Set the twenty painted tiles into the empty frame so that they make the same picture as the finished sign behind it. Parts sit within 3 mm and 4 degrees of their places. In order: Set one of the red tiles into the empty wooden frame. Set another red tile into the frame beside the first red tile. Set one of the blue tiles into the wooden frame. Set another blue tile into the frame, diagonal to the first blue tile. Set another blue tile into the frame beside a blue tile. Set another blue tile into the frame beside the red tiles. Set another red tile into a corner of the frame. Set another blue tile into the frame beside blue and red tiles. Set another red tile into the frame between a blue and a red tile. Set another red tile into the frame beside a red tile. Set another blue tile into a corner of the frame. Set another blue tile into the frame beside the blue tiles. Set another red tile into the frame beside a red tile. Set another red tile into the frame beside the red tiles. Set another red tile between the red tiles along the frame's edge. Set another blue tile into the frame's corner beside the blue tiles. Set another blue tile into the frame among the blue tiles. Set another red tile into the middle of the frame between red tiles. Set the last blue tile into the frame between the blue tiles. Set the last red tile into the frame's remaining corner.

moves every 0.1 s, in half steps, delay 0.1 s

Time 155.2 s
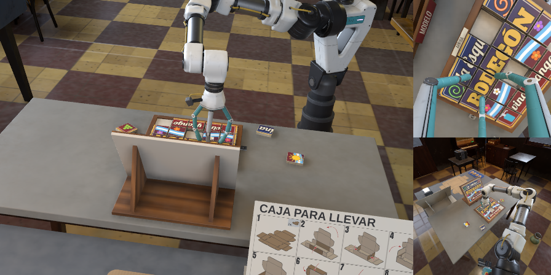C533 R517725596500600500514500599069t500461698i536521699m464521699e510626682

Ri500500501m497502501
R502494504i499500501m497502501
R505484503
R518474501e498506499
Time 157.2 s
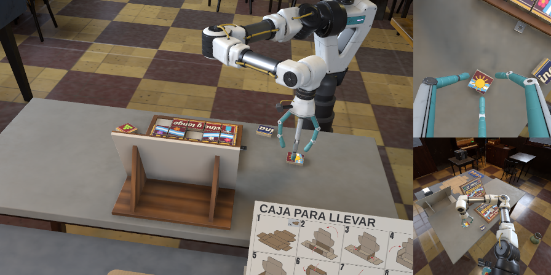C533 R589723587500600500522500597072t500458699i537522700m463521700e521654645

hold
R503500502
hold
hold
hold
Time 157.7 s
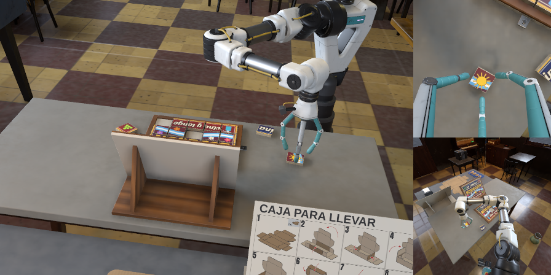C533 R590725587500600500522500597072t500458699i537522700m463521700e522656644

R498514503
R497530505t500503501i497498500m503498500
R497534505t500508501i492496500m507496500
R499526502t500501500i498499500m501499500
Rt500506498i492495498m508495498
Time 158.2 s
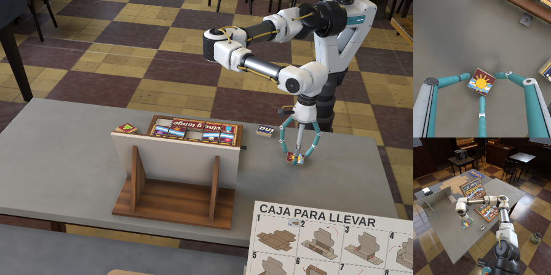C533 R590728587500600500522500597065t500461700i534520700m466520700e521656644

Rt500509498i487493497m513493497
Rt500515497i481489496m519489496
R502502501500500500500t500512498i482490496
Ri482490496m518491496
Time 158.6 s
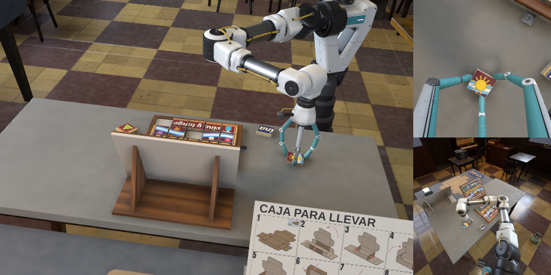C533 R590730587500600500522500597057t500467699i532518699m468517699e521657644

Rt500508498i482492496m518492496
R501494503
R501478503
R495460504500502500500i481492496m519492496
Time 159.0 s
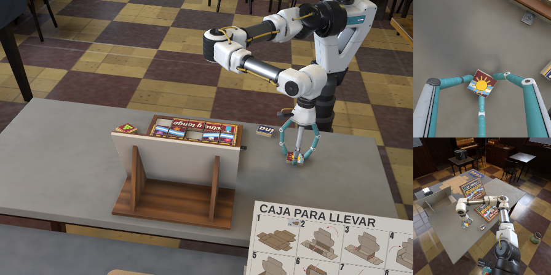C533 R590730587500600500522500597056t500468698i531517699m469517699e522657644

R487444506500508500500
R462440515500520500500
R429442524499536502500
R393454534499552502500i480493496m519493496e449404598
